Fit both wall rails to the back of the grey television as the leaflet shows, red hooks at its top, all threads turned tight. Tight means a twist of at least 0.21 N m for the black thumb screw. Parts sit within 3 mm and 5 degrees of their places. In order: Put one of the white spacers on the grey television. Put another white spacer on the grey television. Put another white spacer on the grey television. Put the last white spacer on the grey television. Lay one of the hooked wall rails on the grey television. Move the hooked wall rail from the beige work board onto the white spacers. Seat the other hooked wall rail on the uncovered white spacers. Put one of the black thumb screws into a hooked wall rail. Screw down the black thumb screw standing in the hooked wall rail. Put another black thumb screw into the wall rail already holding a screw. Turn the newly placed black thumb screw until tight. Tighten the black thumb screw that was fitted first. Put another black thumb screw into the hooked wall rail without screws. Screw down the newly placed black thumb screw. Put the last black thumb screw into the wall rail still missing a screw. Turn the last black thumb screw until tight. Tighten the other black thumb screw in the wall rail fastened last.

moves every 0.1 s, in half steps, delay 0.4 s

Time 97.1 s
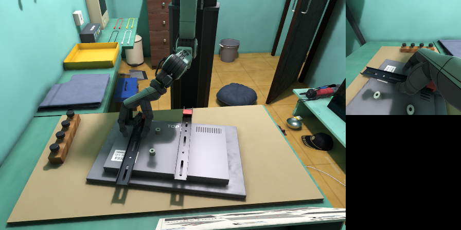C540 R469630381494579439400500510025t519525648i520587650m508552589r487548580e518603500

R500504500t500504500i500497500
Rt500503500i500497500
Rt500498500i500497500
Ri500497500
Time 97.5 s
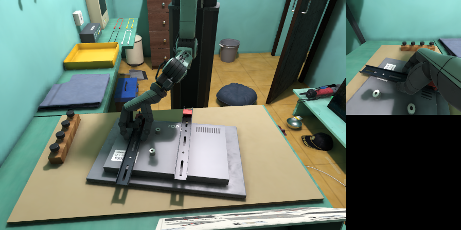C540 R469633381494579439400500510022t520528648i520586650m508552589r487548580e518603500

Ri500496500
Ri500499500
Rt500509498i501493498m500500498r500500498
R500496500t501516497i502487497m500499496r500500496
R501488501t501516496i502486496
R504478501t501517496i502484496m500500496r500500496
R510470501t502520495i503480494m500500496r500500497
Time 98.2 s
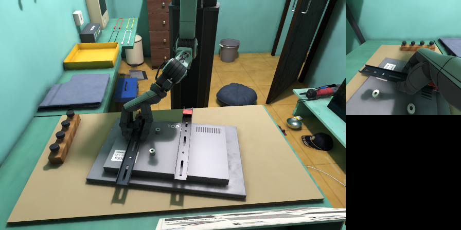C540 R469633381494579439400500510020t520528648i520582650m508552589r487548580e518603500

R527468506t503523494i504477493m500500496r500500497
R547472510500502500500t504527492i505474491m500500496r500501497
R562480515500504500500t504530490i505471489m500500496r500501497
R567488515500504500500t505533488i505467487m500500496r500501497
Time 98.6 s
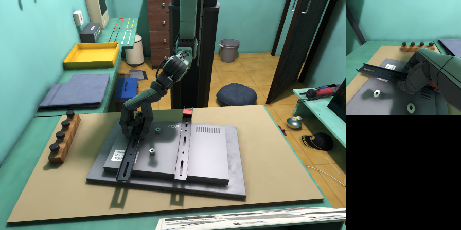C540 R469631381494579439400500510016t519531648i520580649m508552584r487548575e518603500

R554496511500504500500m500501497r500501497
R534498507
R516498503t506532489m500502499r500501498
hold
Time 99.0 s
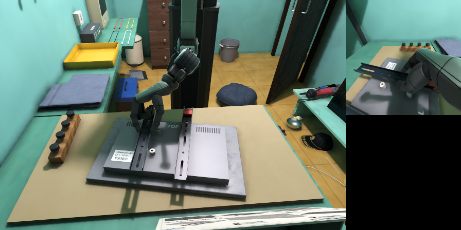C540 R480625384493579439401500512015t519532648i522580649m508552579r487549571e520603502

R501498501
hold
Rt508532489m500500499r500501500
R500500500501502499500
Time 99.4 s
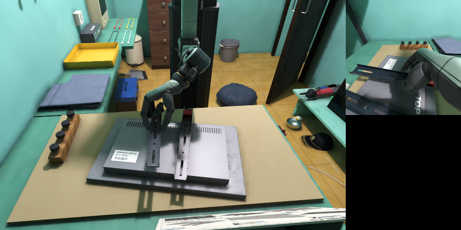C540 R487625385492579439401500513015t518532648i525580650m508553576r487551568e520604503

R500500500503504497500
R500500500504506496500
R501502499505508497500t507533488
R501502499505508497500
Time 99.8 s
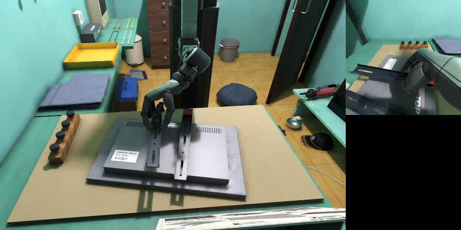C540 R487625385492579439401500513016t519532648i525580650m508554576r487551567e520604503

R500502500507506495500
R500502500507506495500
R500502500505506497500
R501502499505506497500t507533488
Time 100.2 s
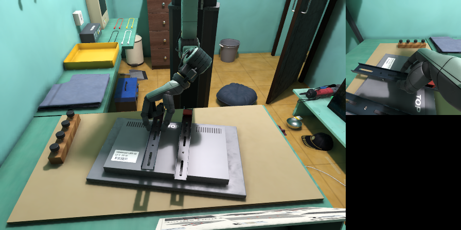C540 R487626385491581442402502518016t520532648i525580650m508554575r487552568e520603500

R501502499505508497500
R501502499504506496500
R500504500503504497500
R500504503
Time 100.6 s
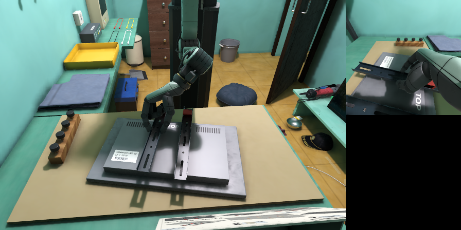C540 R487627385491584447403504523016t521532648i525580650m508554575r487552568e521603496

R501504501
R500502500
R500504500t504525492i500473490
Rt501509498i499491498
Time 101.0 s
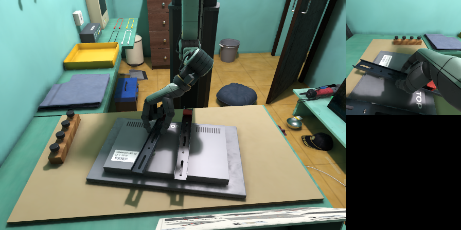C540 R487629385491586449404506527016t523532648i525580650m508554575r487552568e521602492

Rt500499500i501500500
R501502501501500499500i502501500
Ri502501500
Rt500500499i501501500
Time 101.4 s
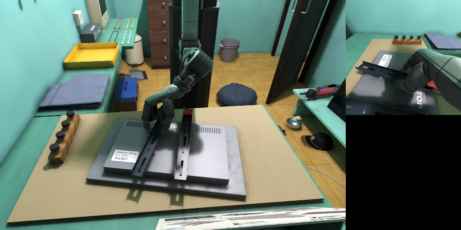C540 R487629385491586449404506527016t524532648i522580650m508554575r487552568e521602492

Rt500498500i501502500
Rt499493500i499506500m500499504r500499503
Rt497494500i496506500m500499507r500499506
Rt497497500i496503500m500500507r500499506
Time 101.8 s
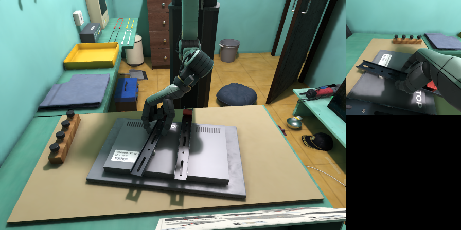C540 R487630385491586450404506527020t524529648i525583650m508554575r487552568e521602492

Ri497500500m500500507r500499506
Ri498499500m500500507r500498505
Rt499500500r500498505
Ri499500500m500500503
hold
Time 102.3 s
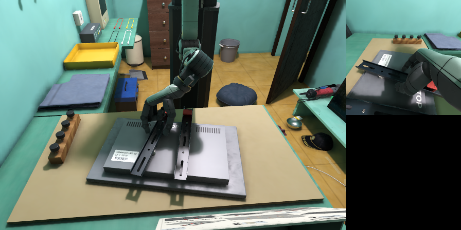C540 R487630385491586450404506527028t521523648i522589650m508553582r487551573e521602492

hold
R500498500499502504500
R501498499498502509500
R503498497500502508500
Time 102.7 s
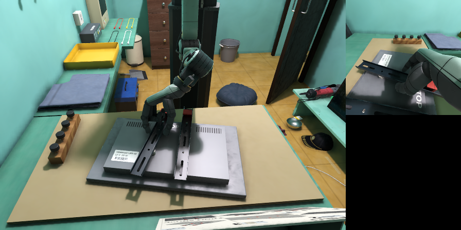C540 R487630385491586450404506527028t520524648i520588650m508553589r487548579e521602492

R503498500500502506500
R500500500499500504500
hold
R500500500
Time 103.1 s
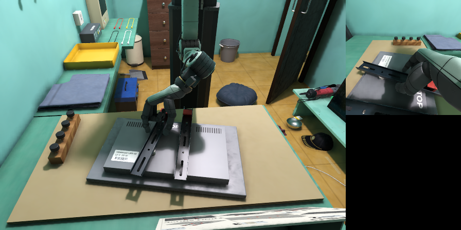C540 R487629385487585449404502528028t520524648i520588650m508553589r487548579e521602493

Rt500501500i500498500
Rt500504500i501495500
Ri500495500
Rt499504500i500495500
Ri500495500
